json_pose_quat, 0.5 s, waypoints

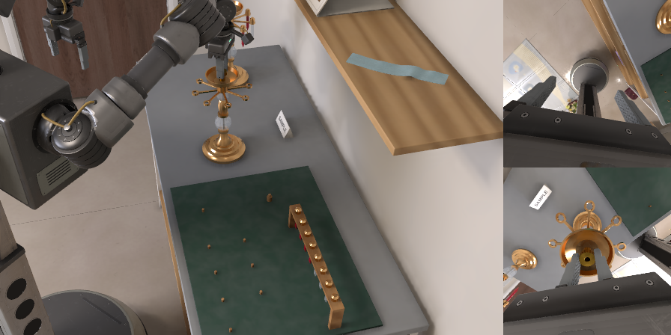R 635 -217 307, 0 0 -100, -94 -33 0, 27. L 368 120 364, 0 0 -100, 0 -100 0, 110. Base. Camera -570 -1139 1312, 61 41 -68, 57 -82 1
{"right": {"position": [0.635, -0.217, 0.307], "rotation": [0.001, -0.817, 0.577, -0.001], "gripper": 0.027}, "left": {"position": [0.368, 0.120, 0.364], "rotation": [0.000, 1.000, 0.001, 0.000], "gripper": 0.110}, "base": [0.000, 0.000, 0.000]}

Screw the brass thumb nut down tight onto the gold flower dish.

{"right": {"position": [0.633, -0.216, 0.307], "rotation": [0.000, -0.387, 0.922, -0.001], "gripper": 0.000}, "base": [0.000, 0.000, 0.001]}
